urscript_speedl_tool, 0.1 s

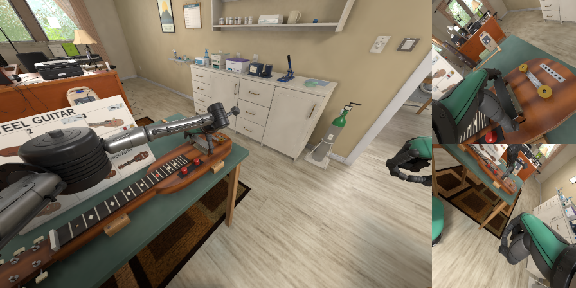R 440 278 214, -1 100 1, -78 -2 63, 0, tips 17 40 106, 19 52 108, 7 44 68, -10 41 60, -22 40 54. L -62 382 489, -6 99 10, 66 11 -74, 96, tips 16 18 119, 22 -119 118, 4 -112 123, -15 -122 114, -28 -103 103. Base. Head 0 30. Camera 1287, 0 62 78, 100 0 0

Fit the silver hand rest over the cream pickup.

speedl(in_tool([0.000, 0.000, 0.000, 0.00, 0.00, 0.00]), a=5) # right
rq_move(255) # right
set_thumb([0.000, 0.000, 0.000]) # right
set_index([0.000, 0.000, 0.000]) # right
set_middle([0.000, 0.000, 0.000]) # right
set_ring([0.000, 0.000, 0.000]) # right
set_little([0.000, 0.000, 0.000]) # right
speedl(in_tool([0.003, -0.003, 0.019, 0.00, 0.00, 0.00]), a=5) # left
rq_move(0) # left
set_thumb([0.000, 0.000, 0.000]) # left
set_index([0.000, 0.000, 0.000]) # left
set_middle([0.000, 0.000, 0.000]) # left
set_ring([0.000, 0.000, 0.000]) # left
set_little([0.000, 0.000, 0.000]) # left
set_base([0.000, 0.000, 0.00])
set_head([0.00, 0.00])
